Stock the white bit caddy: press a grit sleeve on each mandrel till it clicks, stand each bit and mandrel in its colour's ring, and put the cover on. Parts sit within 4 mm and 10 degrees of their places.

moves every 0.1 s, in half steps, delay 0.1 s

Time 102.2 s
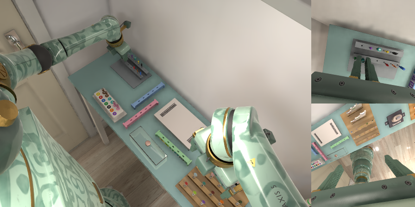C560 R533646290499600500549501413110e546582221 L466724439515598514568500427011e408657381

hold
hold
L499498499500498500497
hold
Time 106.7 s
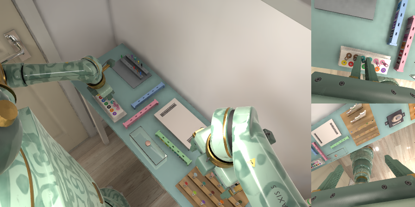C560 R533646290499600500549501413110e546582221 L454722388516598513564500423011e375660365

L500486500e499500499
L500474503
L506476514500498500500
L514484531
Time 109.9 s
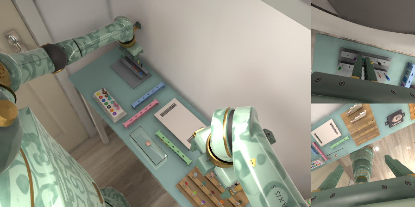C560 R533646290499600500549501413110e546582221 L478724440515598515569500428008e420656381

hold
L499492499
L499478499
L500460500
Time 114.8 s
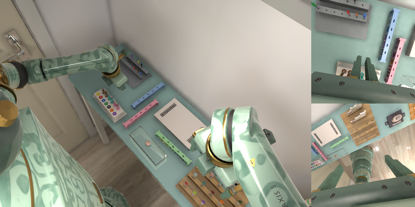C560 R533646290499600500549500413110e546582221 L469718399515598513566500425011e391663370

L554500568
L551498565501498499500
L543502554500498500500
L531508539
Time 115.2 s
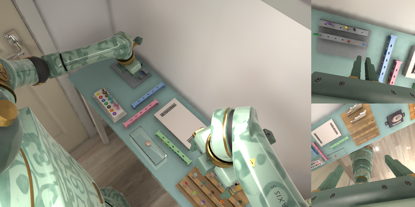C560 R533646290499600500549500413110e546582221 L480718413515598514568500426011e407663375

L518510524501498499500
L507504510
hold
hold
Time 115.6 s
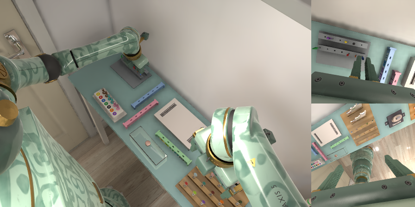C560 R533646290499600500549500413110e546582221 L485719419515598514569500427011e414662376

hold
L499506501
L499512501
L499516499
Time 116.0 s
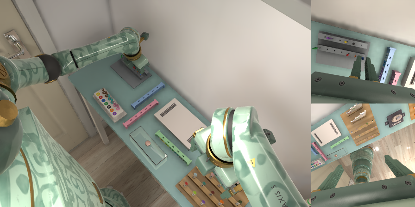C560 R533646290499600500549501413110e546582221 L485720419515598514569500427011e414662376

L499518499
L499522499
L500524500
L500516500
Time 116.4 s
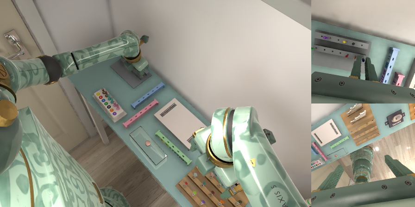C560 R533646290499600500549501413110e546582221 L485724419515598514569500427011e415663375

hold
hold
L499500499500500500497
hold
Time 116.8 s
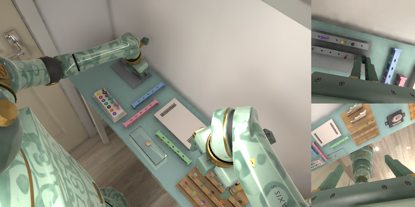C560 R533646290499600500549501413110e546582221 L485726419515598514568500427011e415663374

L500500500500500500497
L500498500
L500496500
L499486499
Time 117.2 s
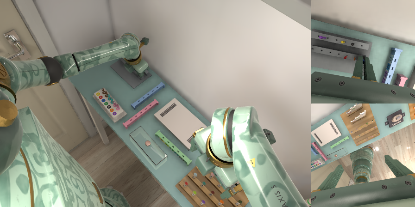C560 R533646290499600500549501413110e546582221 L485726419515598514568500427005e415663374

L499470499
L500450500500500500505
L497436500
L486444489
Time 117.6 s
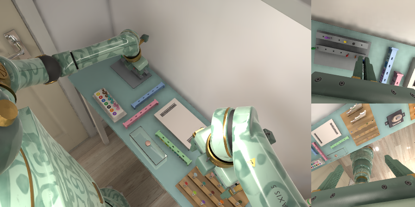C560 R533646290499600500549501413110e546582221 L485722419515598514569500427005e414662376

L472460475500502500500
L455480458
L439494445499502501500e425504485
L428500437499504501500
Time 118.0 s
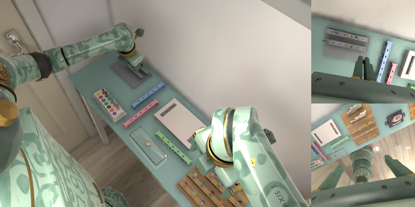C560 R533646290499600500549501413110e546582221 L481711416516598515568500427005e405661376

L425500434
L425500431
L425502431499502501500e415484472
L426502435e421482466
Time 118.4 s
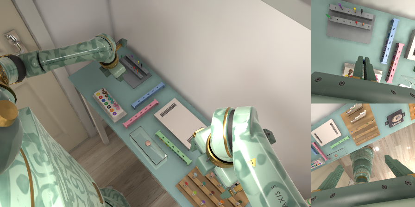C560 R533646290499600500549501413110e546582221 L466711402516598514567500425005e386659372

L433502442500502500500e429480466
L448504454500504500500e445484470
L465506468
L483504483
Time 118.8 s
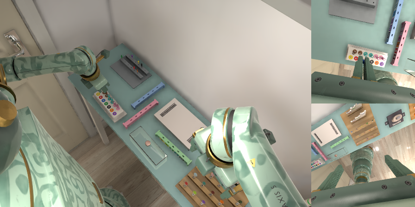C560 R533646290499600500549501413110e546582221 L450711388516598514565500424005e371656365

L494502494
hold
hold
L499520499
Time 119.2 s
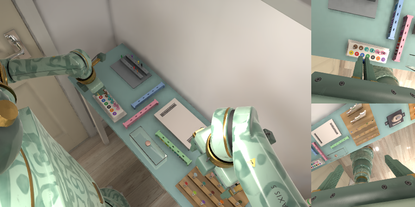C560 R533646290499600500549501413110e546582221 L448712386516598514565500424005e368655364

L499538499
L500538500500500500500
L500530500
L499522499
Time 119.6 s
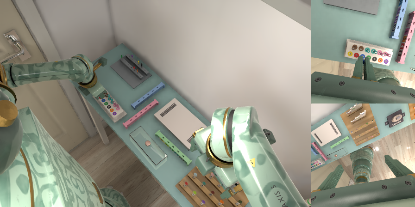C560 R533646290499600500549501413110e546582221 L448718386516598513564500424005e369657362

L499518499
L499520499
L500520500
L500512500
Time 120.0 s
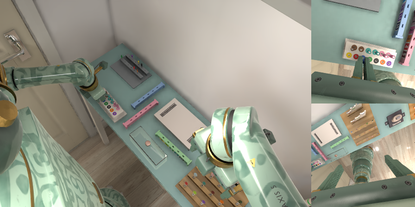C560 R533646290499600500549501413110e546582221 L448723386516598513564500423005e370659360

L500504500
hold
hold
hold
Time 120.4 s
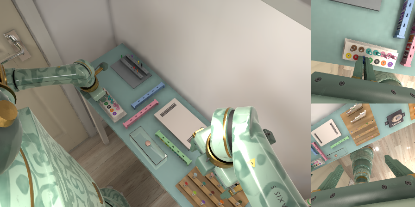C560 R533646290499600500549501413110e546582221 L448724386516598514564500424005e370660359

hold
hold
L500500500500500500510
L500500500500500500507
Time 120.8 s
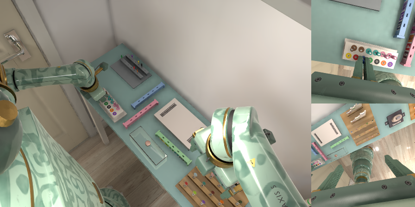C560 R533646290499600500549501413110e546582221 L448724386516598514564500424005e370660359

hold
hold
L499496499
L499476499
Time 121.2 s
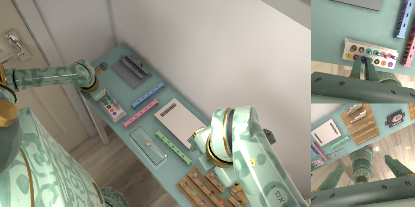C560 R533646290499600500549501413110e546582221 L448724386516598514564500424012e370660359

L501458501
L511466514
L526482528500498500500
L541492547e545514525
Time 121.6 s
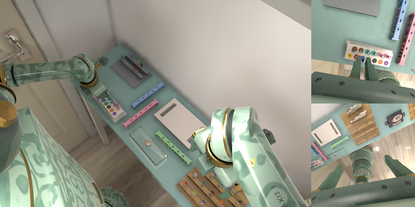C560 R533646290499600500549501413110e546582221 L449718387516598514564500424012e370658362

L553498561500498500500e562518528
L562500570e574518534
L565498573500498500500e581514532
L567498572
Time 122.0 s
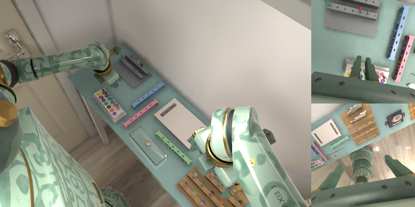C560 R533646290499600500549500413110e546582221 L461718401515598514566500425012e383661369

L567498572500496500500
L564500569
L560500565501498499500
L545504551501498499500
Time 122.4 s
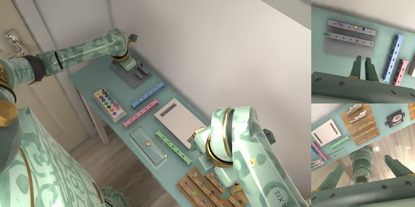C560 R533646290499600500549500413110e546582221 L475718417514598513568500426012e401662375

L530508535501498499500
L514506517
L504504504
L500500500
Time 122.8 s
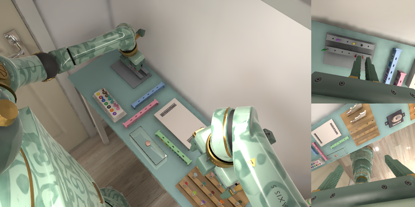C560 R533646290499600500549500413110e546582221 L481719423515598514568500427012e412661377

hold
L499500499
L499506499
L500512500
L500516500
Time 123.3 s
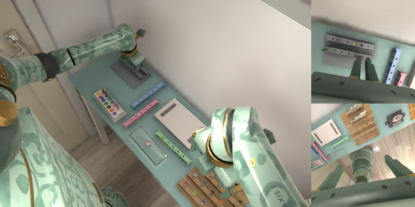C560 R533646290499600500549501413110e546582221 L481720423515598514568500427012e412661376

L500518500
L499522499
L499524499
L500516500
